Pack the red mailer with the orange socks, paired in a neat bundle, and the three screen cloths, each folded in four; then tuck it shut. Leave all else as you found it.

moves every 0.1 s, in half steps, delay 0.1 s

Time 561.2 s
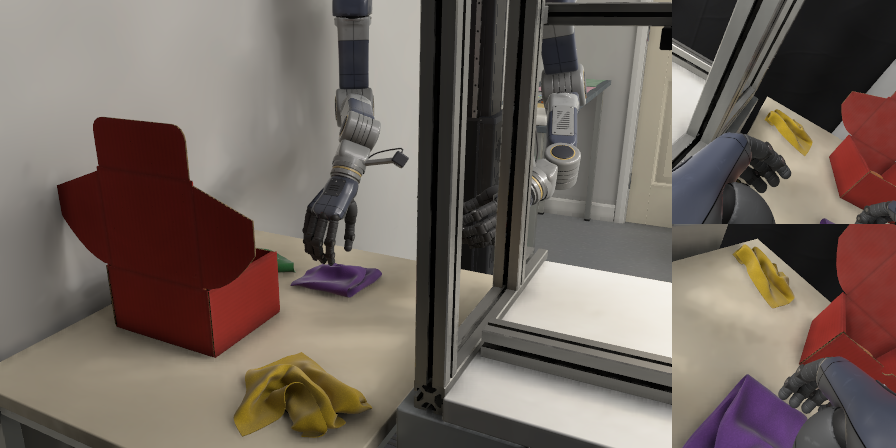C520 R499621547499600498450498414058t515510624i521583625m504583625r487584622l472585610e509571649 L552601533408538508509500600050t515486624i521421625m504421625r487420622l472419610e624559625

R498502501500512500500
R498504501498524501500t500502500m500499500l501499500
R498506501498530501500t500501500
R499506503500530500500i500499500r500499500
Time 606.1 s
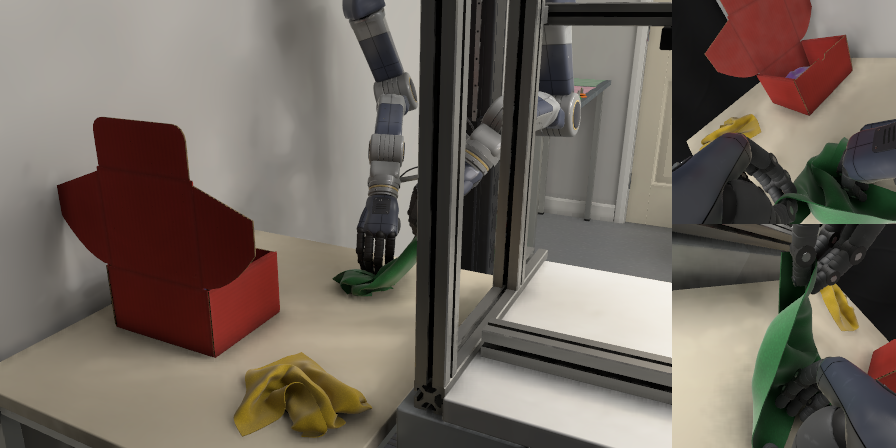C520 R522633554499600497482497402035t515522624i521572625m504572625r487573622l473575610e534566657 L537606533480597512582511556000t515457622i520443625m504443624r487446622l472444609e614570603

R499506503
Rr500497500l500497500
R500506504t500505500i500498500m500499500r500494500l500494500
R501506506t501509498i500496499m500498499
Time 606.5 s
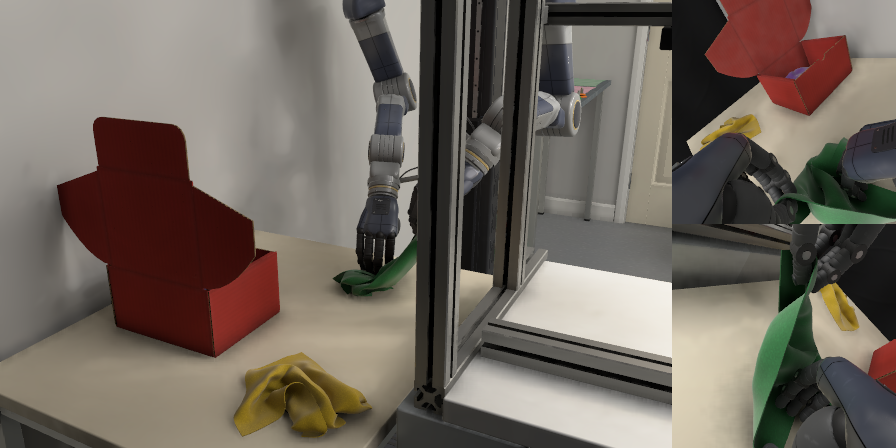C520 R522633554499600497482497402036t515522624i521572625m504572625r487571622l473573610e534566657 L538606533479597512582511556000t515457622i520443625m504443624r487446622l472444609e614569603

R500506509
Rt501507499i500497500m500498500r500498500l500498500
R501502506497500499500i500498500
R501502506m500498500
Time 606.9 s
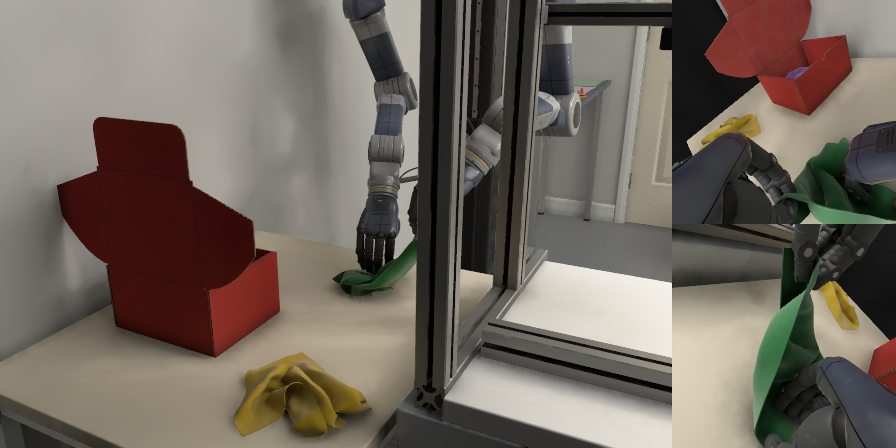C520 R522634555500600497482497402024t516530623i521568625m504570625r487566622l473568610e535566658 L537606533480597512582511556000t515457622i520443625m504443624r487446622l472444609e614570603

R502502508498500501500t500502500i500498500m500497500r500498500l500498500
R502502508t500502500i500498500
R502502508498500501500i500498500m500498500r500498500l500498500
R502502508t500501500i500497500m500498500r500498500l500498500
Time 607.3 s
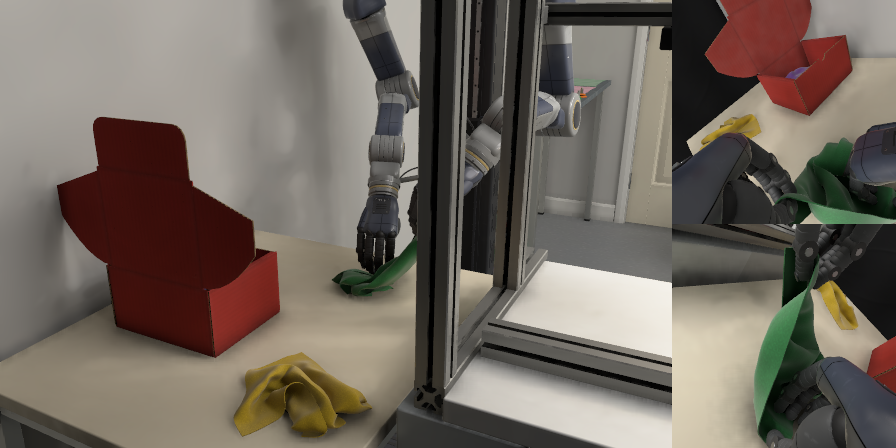C520 R523634556499600496482496402017t516534622i521566625m504567625r487564622l473567610e536565659 L537606533480597512582511556000t515457622i520443625m504443624r487446622l472444609e614570603

R500502509497500499500t500501500m500498500r500498500l500498500
R500502509m500498500r500498500l500498500
R502502508498500501500t500501501i500498500m500498500r500498500l500498500
R502502508497500502500
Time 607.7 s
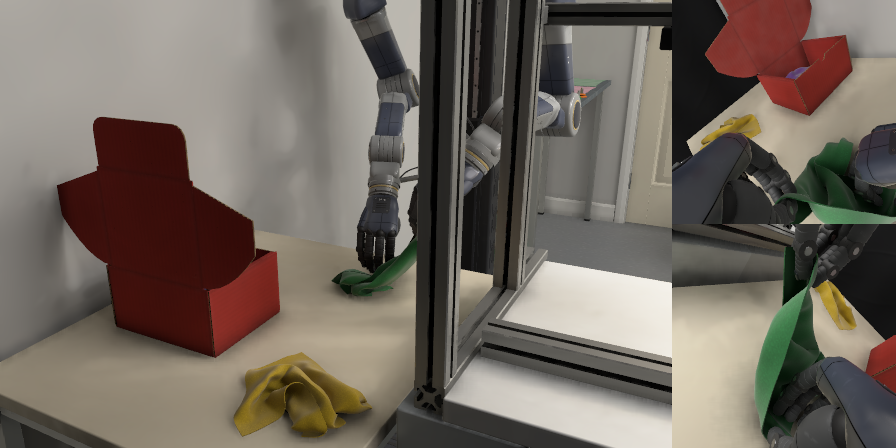C520 R523634557499600495482495402013t516536622i521563625m504565625r487562622l472564610e537565660 L537606533480597512582511556000t515457622i520443625m504443624r487446622l472444609e614570603

R500502509496500500500i500498500m500498500r500498500l500498500
R500502509t500501500i500498500m500498500r500498500l500497500
R501502506498500501500i500497499m500497500r500497500
hold
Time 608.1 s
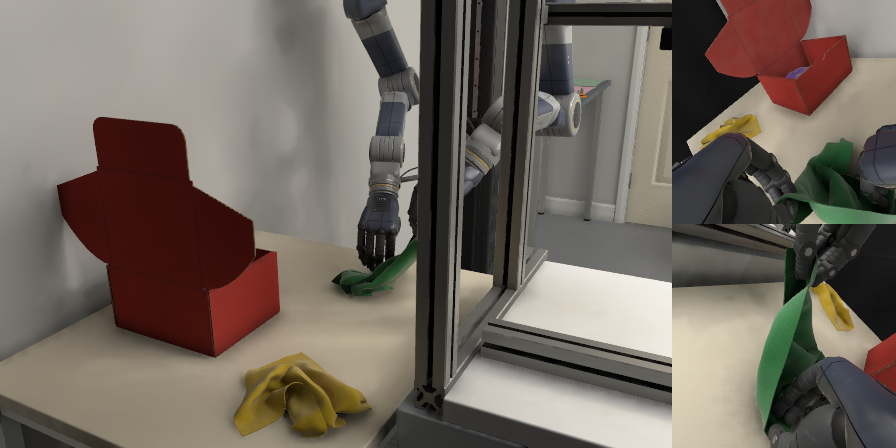C520 R523634558499600492482492402007t516540622i521561625m504563625r487560622l472561610e538564662 L537606533480597512582511556000t515457622i520443625m504443624r487446622l472444609e614570603

Rl500499500
Rt500500501i500499500r500499500
hold
Rm500499500r500499500l500499500
Rt500501500i500499500m500498500r500499500l500498500
Ri500498500r500498500
Rm500498500
Rt500501500l500499500
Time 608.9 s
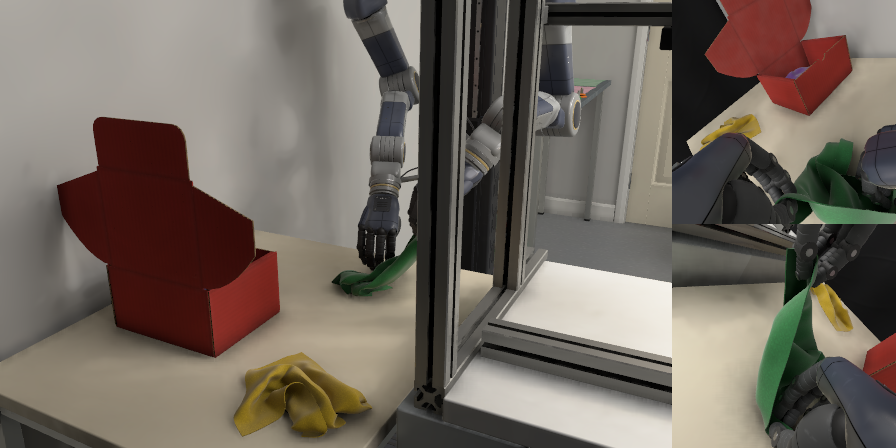C520 R523634558498600492482492402002t516541622i521558624m504559625r487556622l472558610e538563662 L537606533480597512582511556000t515457622i520443625m504443624r487446622l472444609e614570603

Rr500499500
Ri500498500m500499500l500499500
Rt500501500r500499500l500499500
Rt500502500m500499500r500499500
Rm500498499r500499500l500498500
R499496503i500497499r500499500
R499492503t500502499r500499500
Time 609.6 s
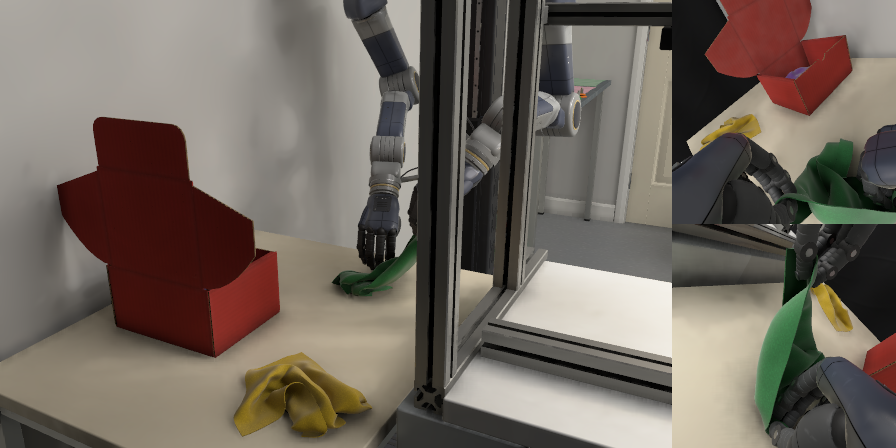C520 R523634558498600492482492402000t516542623i521557625m504557625r487554622l472556610e538563662 L537606533480597512582511556000t515457622i520443625m504443624r487446622l472444609e614570603

R498486501m500499500r500499500
R498484501t500503499
R497486504
R497486504
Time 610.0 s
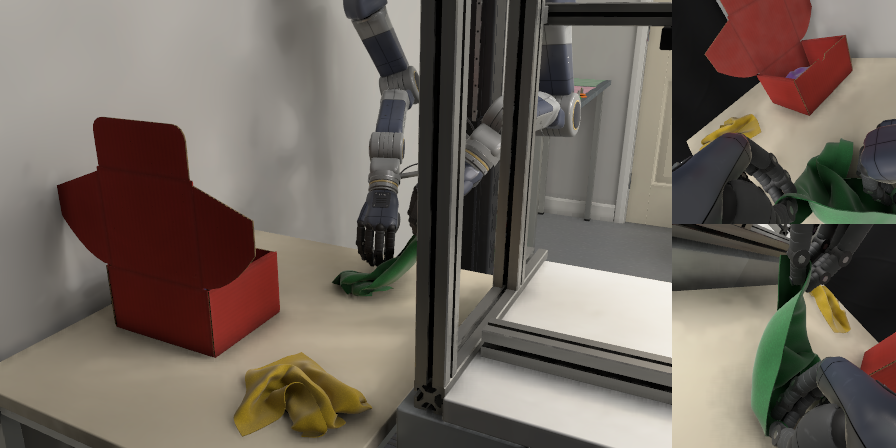C520 R522631558498600492482492402000t516542622i521556624m504556624r487553622l472555610e538563663 L537606533480597512582511556000t515457622i520443625m504443624r487446622l472444609e614570603

R499484503
R499486503
hold
hold
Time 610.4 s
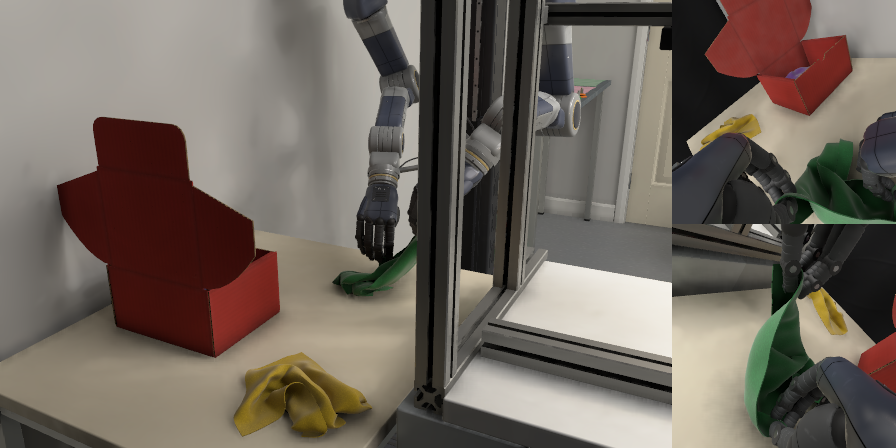C520 R522628559498600492482492402000t516542623i521556625m504556624r487553622l472555610e538563664 L537606533480597512582511556000t515457622i520443625m504443624r487446622l472444609e614570603

R499498503
hold
hold
hold
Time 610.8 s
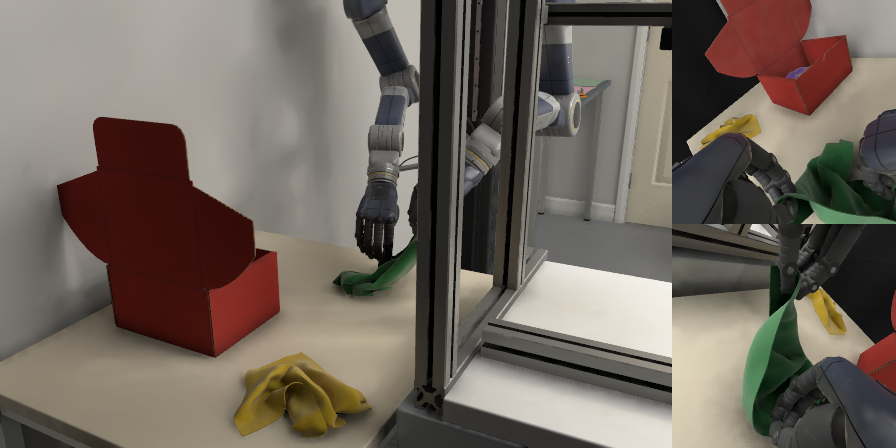C520 R522628559498600492482492402000t516542623i521556625m504556624r487553622l472555610e538563664 L537606533480597512582511556000t515457622i520443625m504443624r487446622l472444609e614570603

hold
R495492498 L498494501
R489484497 L496490497499498498500
R487480498 L494486497
R487480498 L494484497499498498500
R485478497 L494482497499496498500
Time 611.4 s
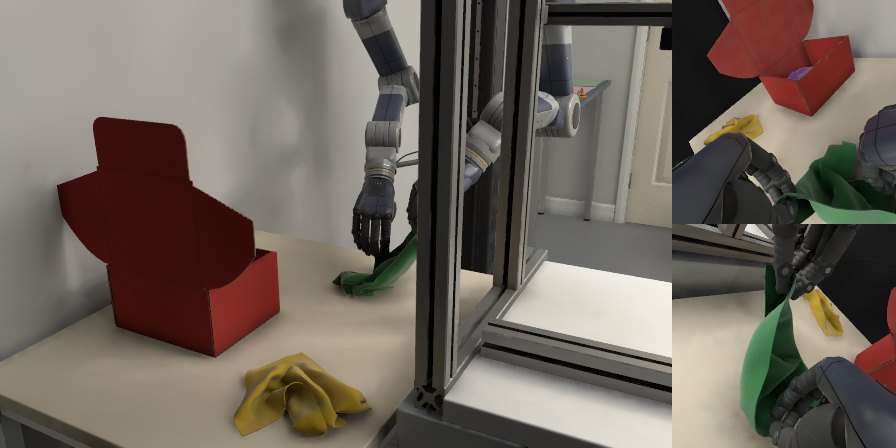C520 R520625558498600492482492402000t516542623i521556625m504556624r487553622l472555610e537563664 L537604533480597511582510557000t515457622i520443625m504443624r487446622l472444609e613570602

R484474495500502500500 L494482497498496501500
R481472495 L493480495498496501500
R481470495 L493480495499496498500
R481470495500502500500 L493478495499496498500
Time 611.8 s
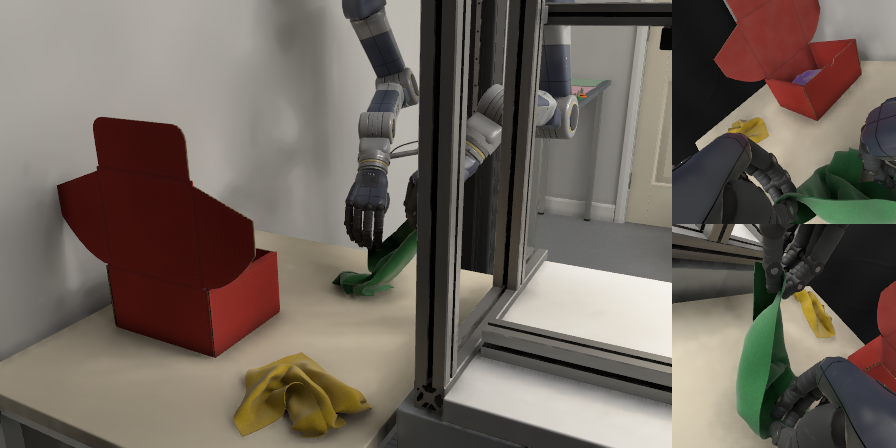C520 R516620557498600492481492402000t516542623i521556625m504556624r487553622l472555610e536564663 L535600531480597510580511559000t515457622i520443625m504443624r487446622l472444609e611570601

R479470496 L492478493499496498500
R476466495 L492478493499496498500
R476466495 L490476494497494499500
R477464492499502498500 L490474494497494499500
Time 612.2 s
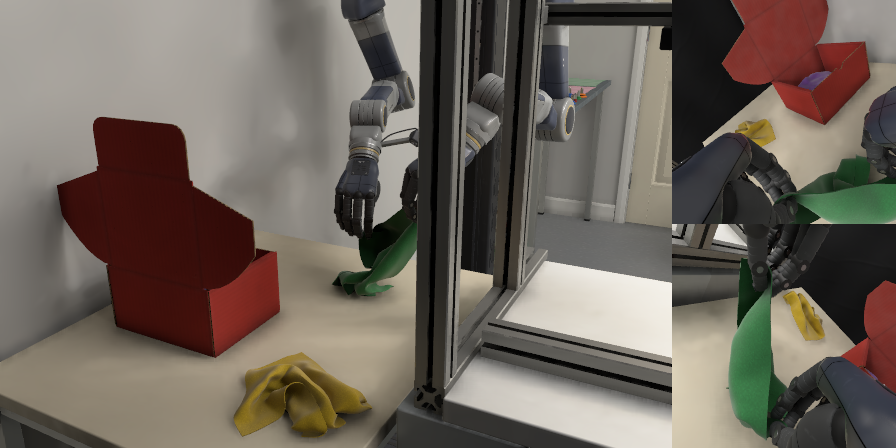C520 R512613555498600492480492402000t516542623i521556625m504556624r487553622l472555610e533566661 L534596529481598509578510561000t515457622i520443625m504443624r487446622l472444609e608571599

R477464492 L492476493499496498500
R475464493500502500500 L492476493499496498500
R475462493 L492474493498494497500
R475462493500502500500 L490474494
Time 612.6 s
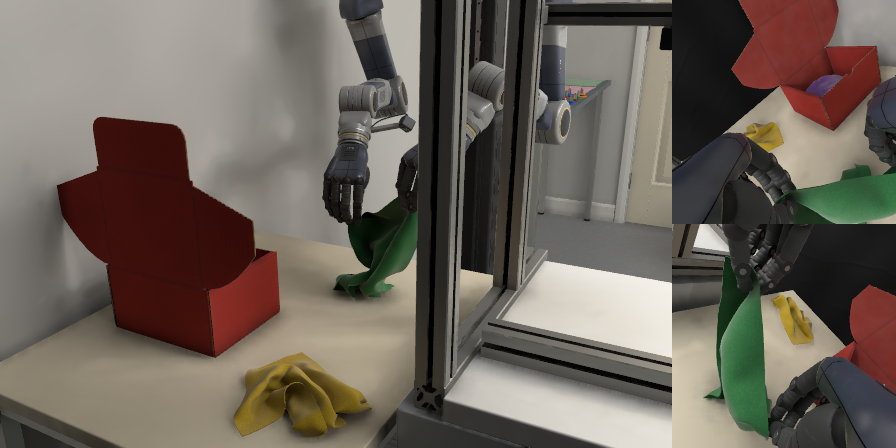C520 R507606553499600492479492403000t516542623i521556625m504556624r487553622l472555610e529568658 L531590527482598507576510564000t515457622i520443625m504443624r487446622l472444609e605572596

R475462493 L490476494499496498500
R477462492 L490476494497494499500
R476460490500502500500 L490474494497494499500
R476460490 L490474494499494498500
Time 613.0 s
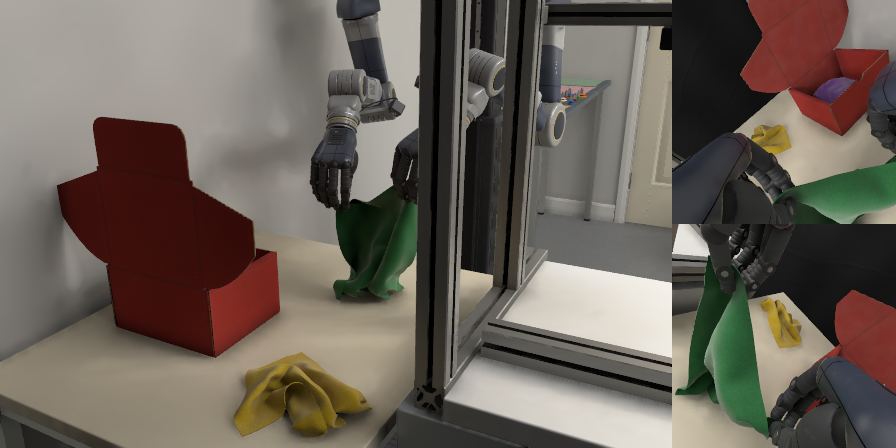C520 R501598551498600492478492403000t516542623i521556625m504556624r487553622l472555610e522570654 L529585525483598505573509567000t515457622i520443625m504443624r487446622l472444609e602572593

R477462492 L490476494499494498500
R475462493500502500500 L490478494499496498500
R476460490 L490478494499496498500
R479462491 L491478496498496497500
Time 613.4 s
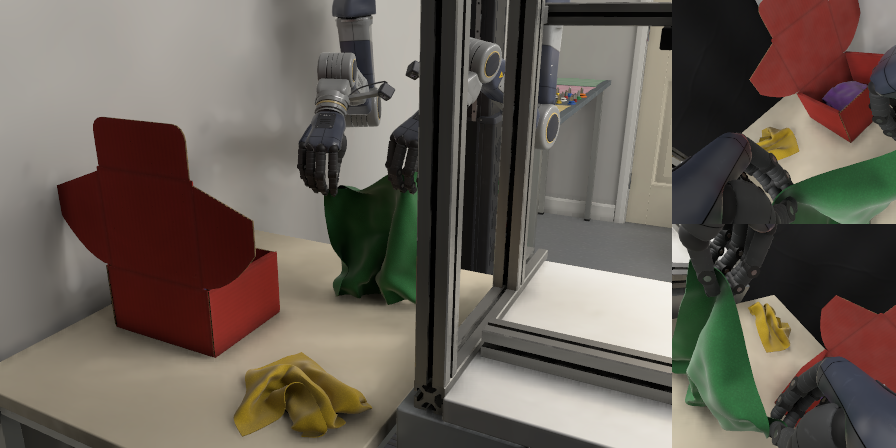C520 R496589549498600492477492403000t516542623i521556625m504556624r487553622l472555610e512572649 L527580524484599503571509570000t515457622i520444625m504443624r487446622l472444609e598572590

R479464491500502500500 L491478496497496499500
R479464491 L491478496497496499500
R480464493 L491478496499494498500
R483466494498502501500 L492480498499494498500
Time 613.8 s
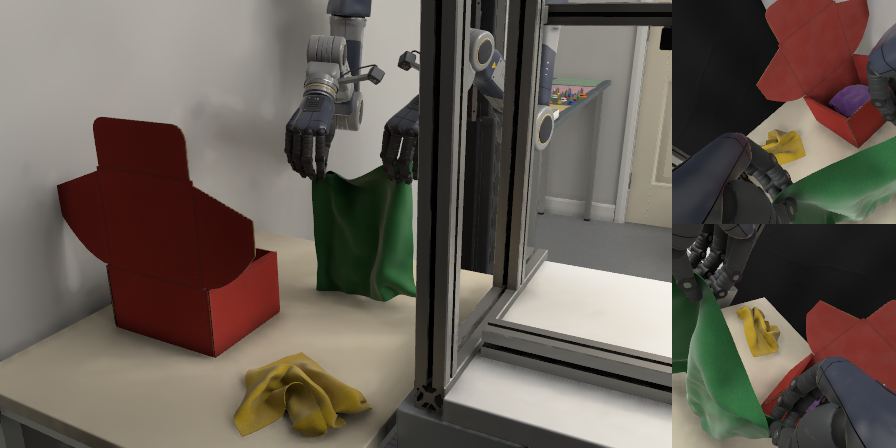C520 R491581547498600492476492403000t516542623i521556625m504556624r487553622l472555610e501572643 L525576522485599501569509572000t515457622i520444625m504443624r487446622l472444609e593572587

R483468494e456490479 L492482498
R483470494 L492484498499498498500
R483472494 L494484497499496498500e476496495
R486474492 L494486497
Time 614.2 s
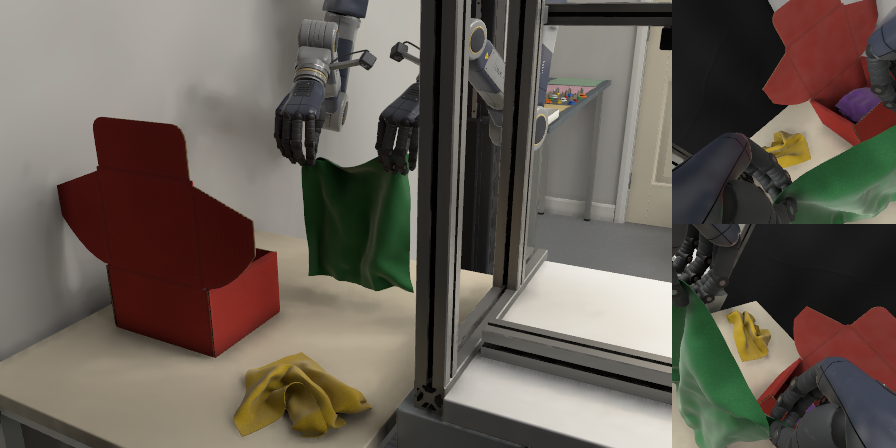C520 R487574545498600491475491404000t516542623i521556625m504556624r487553622l472555610e492570638 L523572521487599500566509574000t515457622i520444625m504443624r487446622l472444609e590571584

R487476493500502500500 L495486498499496498500
R488478495 L496488497
R492480498 L497488499498498501500
R496488500
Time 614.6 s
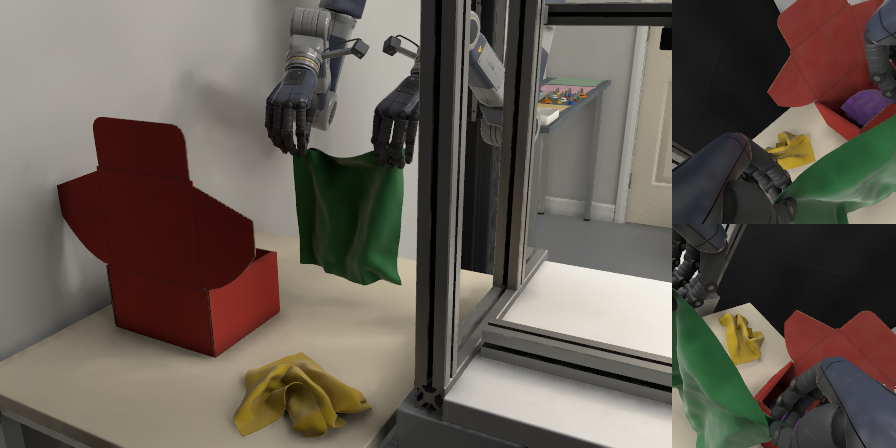C520 R483569543498600491474491404000t516542623i521556625m504556624r487553622l472555610e486568634 L521569520488599499564508576000t515457622i520444625m504443624r487446622l472444609e586570583

L501496502
R501498502
hold
hold
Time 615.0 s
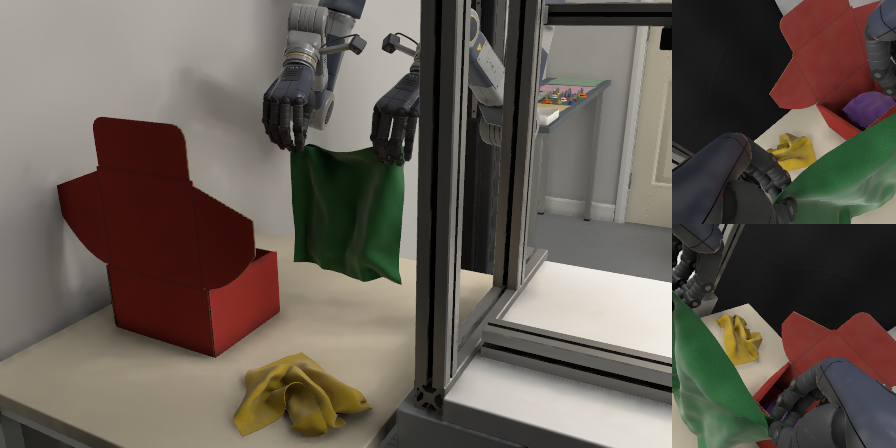C520 R483568543498600491474491404000t516542623i521556625m504556624r487553622l472555610e485567633 L521568520487599499564509576000t515457622i520444625m504443624r487446622l472444609e585570583

hold
hold
hold
hold
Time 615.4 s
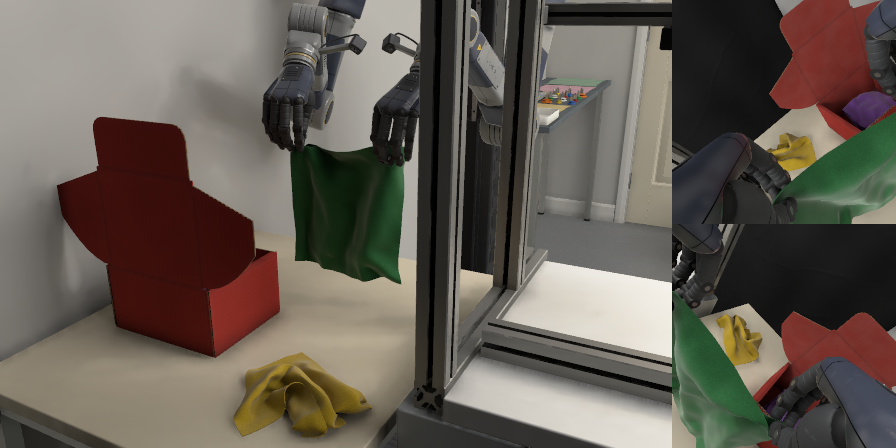C520 R483568543498600491474491404000t516542623i521556625m504556624r487553622l472555610e485567633 L521568520487599499564509576000t515457622i520444625m504443624r487446622l472444609e585570583

hold
hold
hold
hold
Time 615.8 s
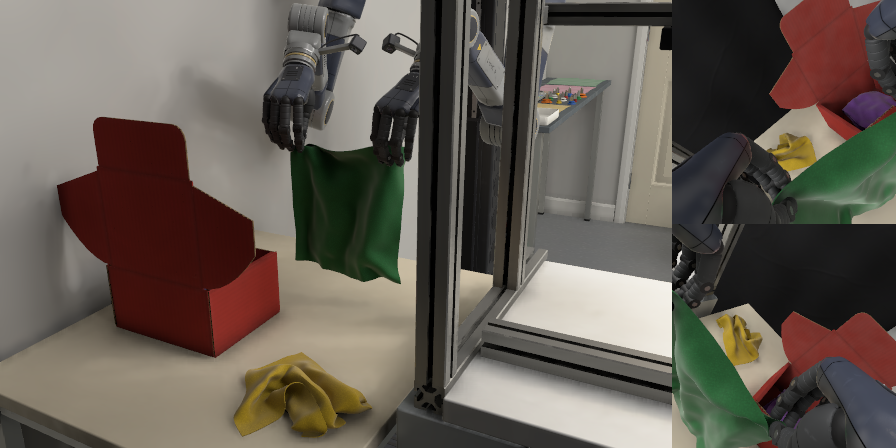C520 R483568543498600491474491404000t516542623i521556625m504556624r487553622l472555610e485567633 L521568520487599499564509576000t515457622i520444625m504443624r487446622l472444609e585570583

hold
hold
hold
hold
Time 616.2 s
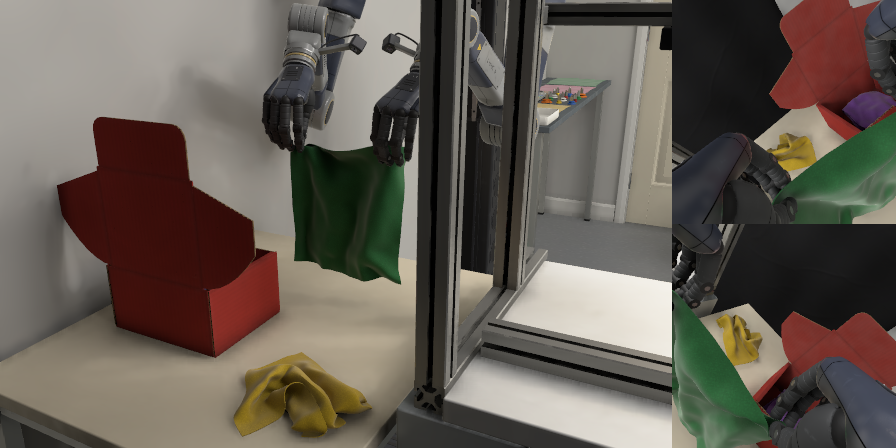C520 R483568543498600491474491404000t516542623i521556625m504556624r487553622l472555610e485567633 L521568520487599499564509576000t515457622i520444625m504443624r487446622l472444609e585570583

hold
hold
hold
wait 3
R495500491 L495502491
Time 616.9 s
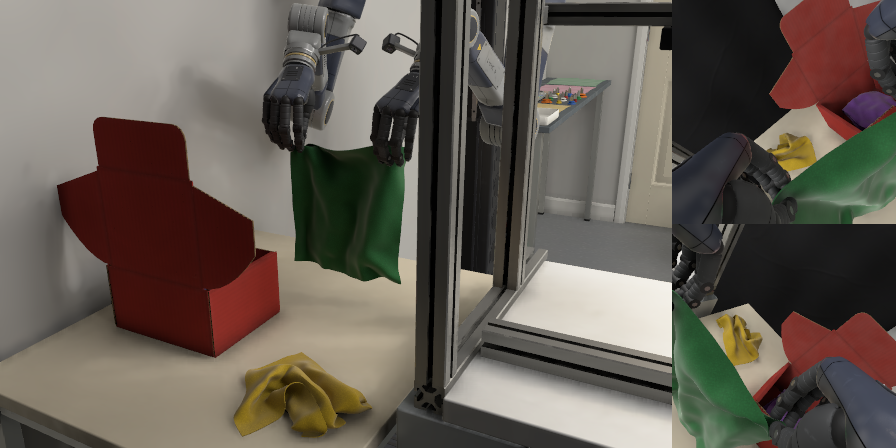C520 R483568543498600491474491404000t516542623i521556625m504556624r487553622l472555610e485567633 L521568520487599499564509576000t515457622i520444625m504443624r487446622l472444609e585570583

R489502481 L489502481
R485504477 L486502476
R485504477 L486502476
R487502477 L489504476
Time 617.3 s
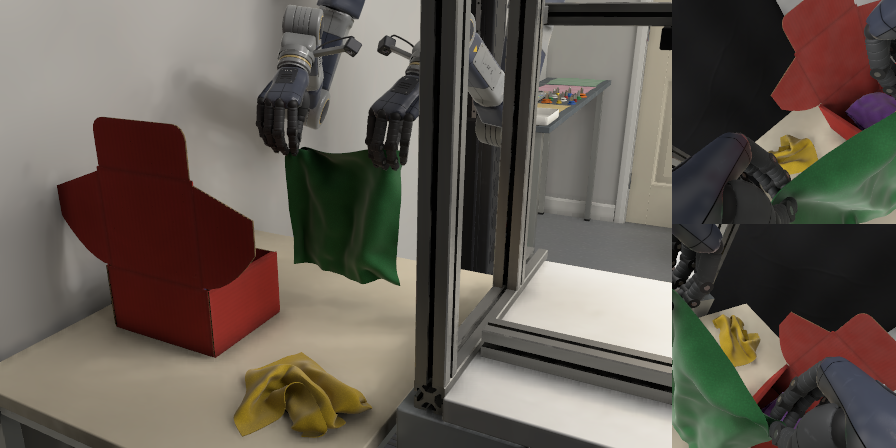C520 R480569538498600492474491404000t516542623i521556625m504556624r487553622l472555610e482566631 L518569516487599499564509576000t515457622i520444625m504443624r487446622l472444609e583569581

R488502479 L489502476
R486502480 L488502479
R486502480 L488502479
R490508483 L490508483
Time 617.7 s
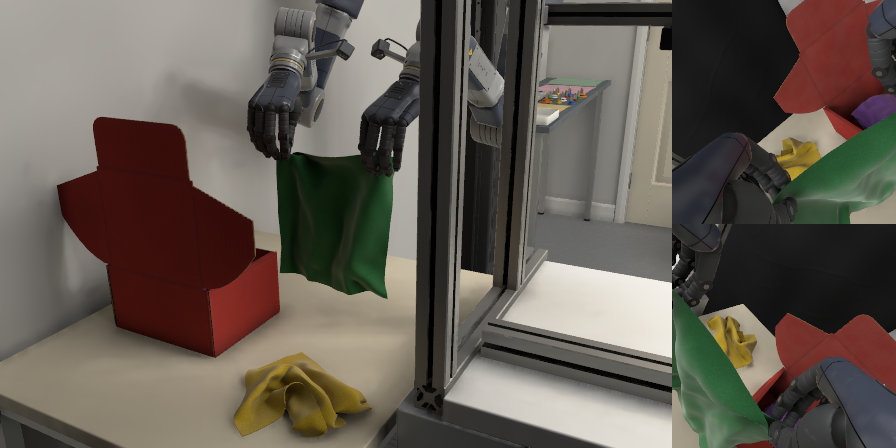C520 R477569533498600492474491404000t516542623i521556625m504556624r487553622l472555610e479564628 L515570510487599499564509576000t515457622i520444625m504443624r487446622l472444609e579568578

R492512486498500501500 L492512486
R494514490 L496514489498500501500
R494514490498500501500 L496514489
R494514490 L494514490498498501500
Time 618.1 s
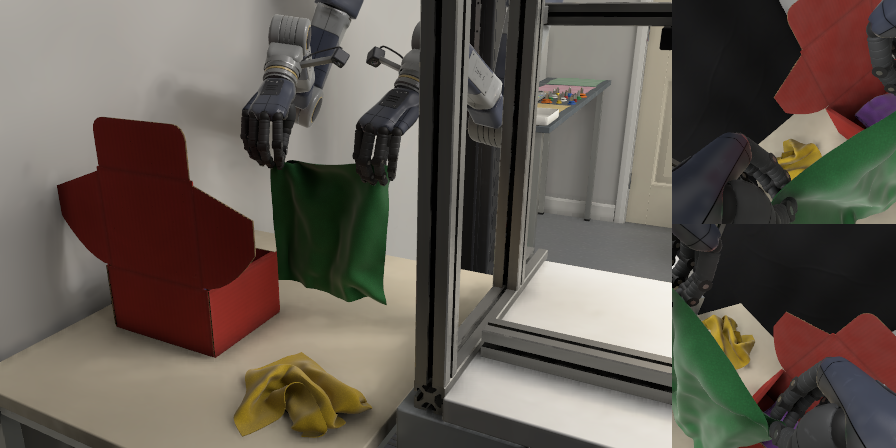C520 R475572530498600491474491404000t516542623i521556625m504556624r487553622l472555610e479564627 L513573507487599499564509576000t515457622i520444625m504443624r487446622l472444609e578567577

R495514491498500501500 L495514491497498502500
R501514497 L500514500
R506516506497500499500 L505516509
R509516511 L507514512
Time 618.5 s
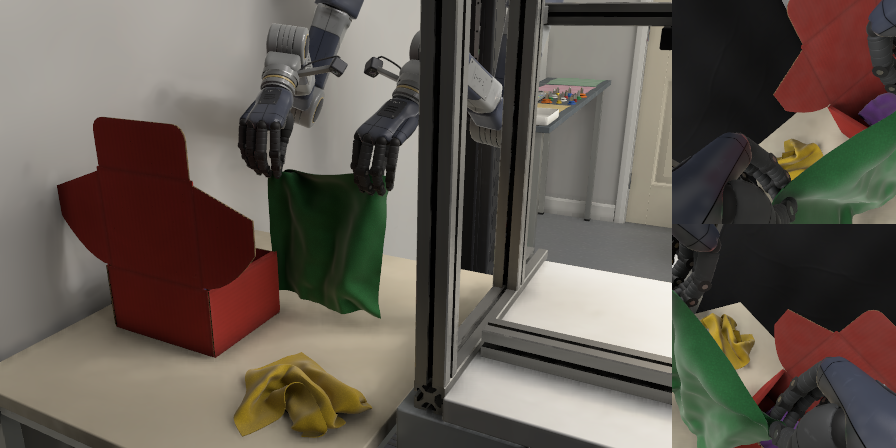C520 R474576528497599490474490404000t516542623i521556625m504556624r487553622l472555610e479564627 L513576505486599497563511577000t515457622i520444625m504443624r487446622l472444609e579568577

R508514514498500501500 L510516513
R508514514 L509516511498502501500
R509516511498500501500 L508516509
R508516509 L506516510
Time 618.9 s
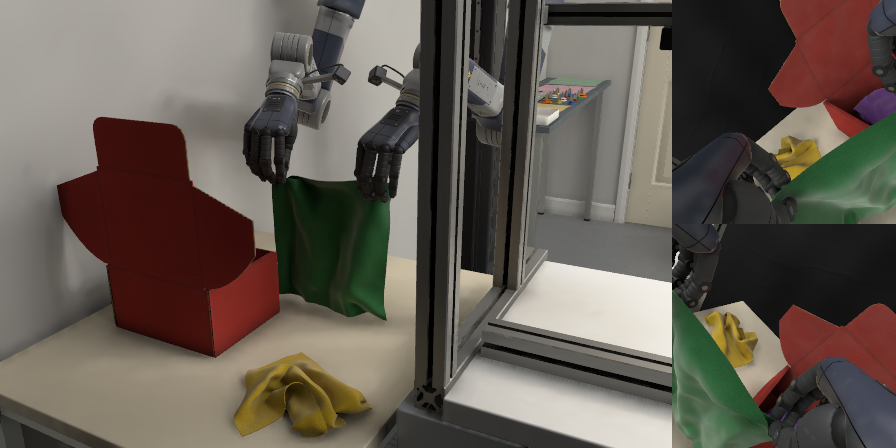C520 R475579531497599489474489404000t516542623i521556625m504556624r487553622l472555610e483566631 L514580508486599497564512576000t515457622i520444625m504443624r487446622l472444609e583569580

R507516512 L508516514499500503500
R511520519498500501500 L511520519
R515524526 L516524525
R518524529498500501500 L518524529498500501500
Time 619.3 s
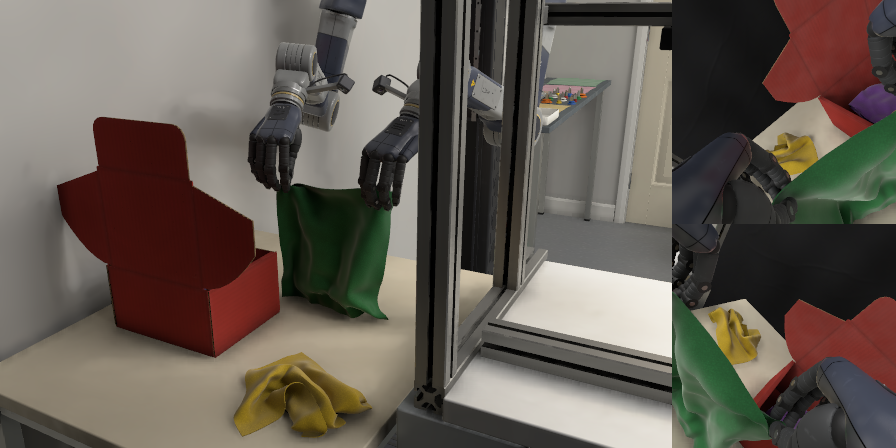C520 R477584534497599488474488404000t516542623i521556625m504556624r487553622l472555610e488569635 L516584511485599496564513576000t515457622i520444625m504443624r487446622l472444609e587571583

R518524529 L517524527
R517526527498500501500 L517526527498500501500
R515526526 L516524528
R516526528498500501500 L516524528498500501500
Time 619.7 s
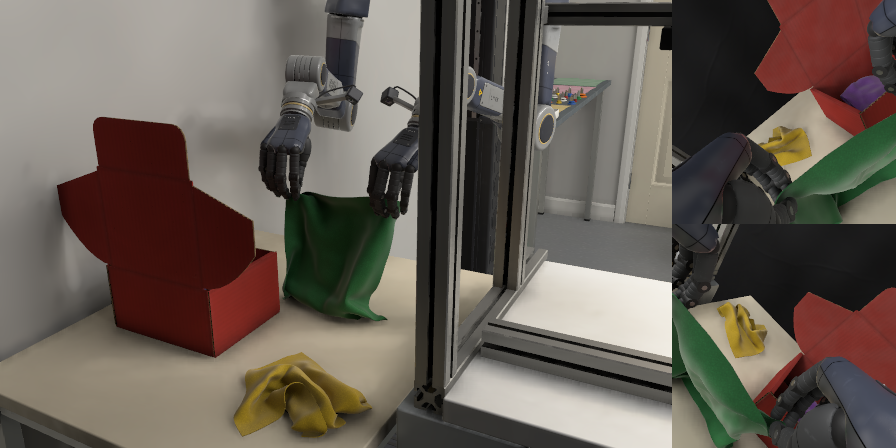C520 R480589539496599486474486404000t516542623i521556625m504556624r487553622l472555610e499571642 L519590516484599495564514576000t515457622i520444625m504443624r487446622l472444609e595572589

R516524528 L516526528497500504500
R517524530497500499500 L517526527
R516524528 L517524527498500501500
R517526527498500501500 L517524527
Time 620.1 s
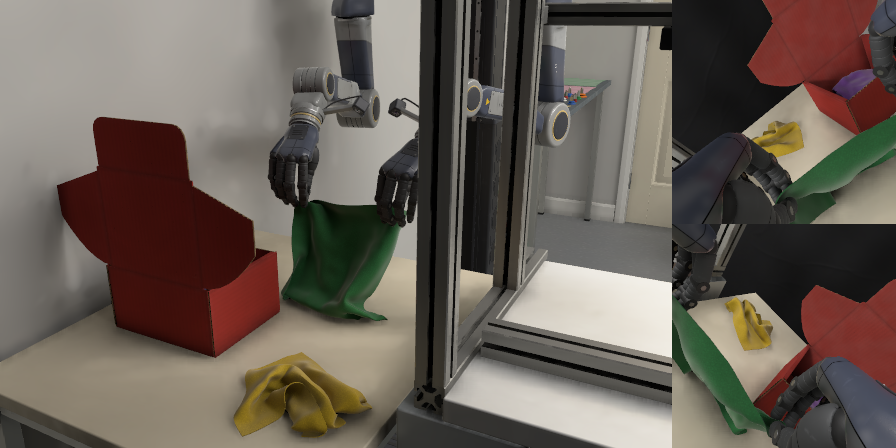C520 R484595545497599485474485405000t516542623i521556625m504556624r487553622l472555610e512572648 L522595522483598494564516576000t515457622i520444625m504443624r487446622l472444609e604572594

R516526528497500502500 L516526528498500501500
R516526528e568486519 L516526528
R516524528498500501500 L517524530499500503500
R517524527498500501500 L517524527
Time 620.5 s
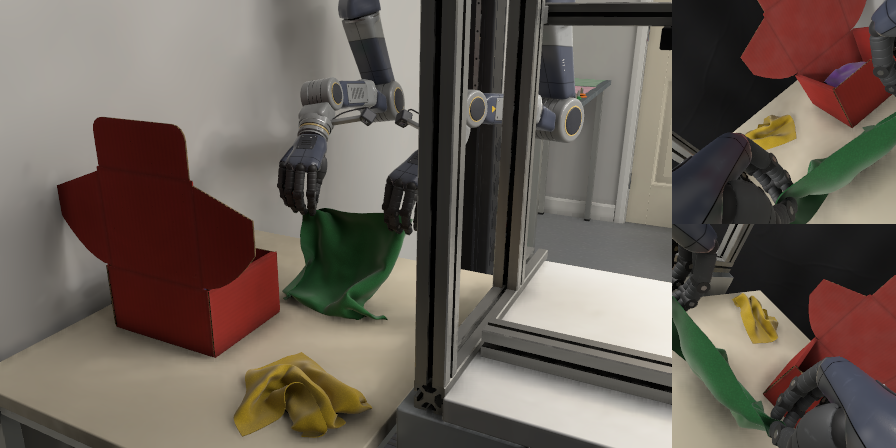C520 R487601551496598483474483405000t516542623i521556625m504556624r487553622l472555610e526569653 L526601528482598493564517575000t515457622i520444625m504443624r487446622l472444609e612571598

R518526529498500501500 L517526527498500501500
R516526528498500501500 L516526528498500501500
R516526528498500501500 L516526528497500502500
R516526528 L516526528
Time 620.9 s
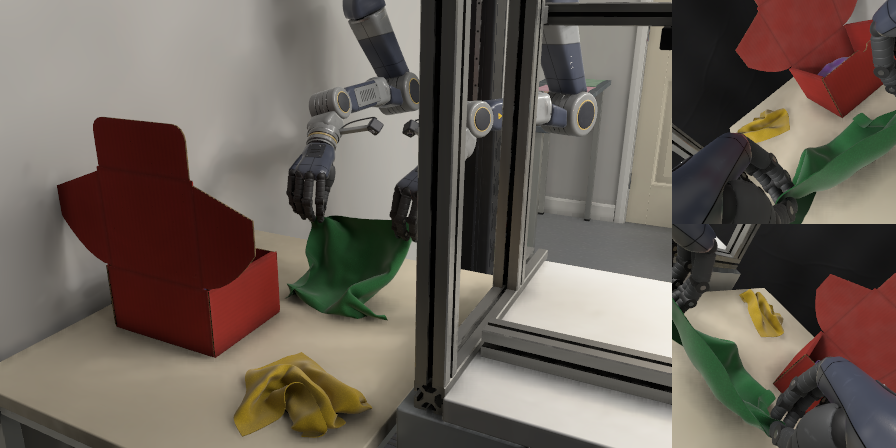C520 R490606557495598482475481405000t516542623i521556625m504556624r487553622l472555610e536565657 L529607533481598491563519575000t515457622i520444625m504443624r487446622l472444609e619568601

R516526528498500501500 L517526530
R516524528 L516524528498500501500
R516524528497500499500 L516524528
R515520526 L515520526498500501500
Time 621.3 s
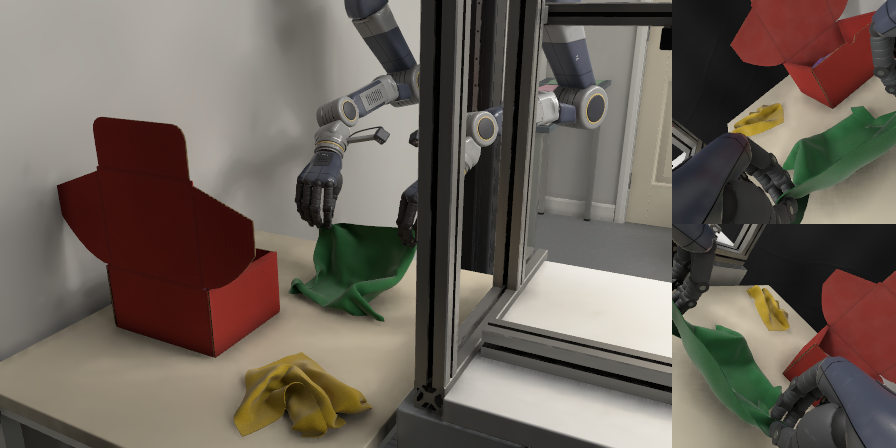C520 R494612562494598481475480405000t516542623i521556625m504556624r487553622l472555610e542562662 L532612539480597490563521575000t515457622i520444625m504443624r487446622l472444609e625566605

R514516524498500501500 L514516524e522488511
R515512522497500502500 L513514523498500501500e522488511
R515512522 L513512523497500504500e518488515
R514514524498500501500 L513512523e515488519
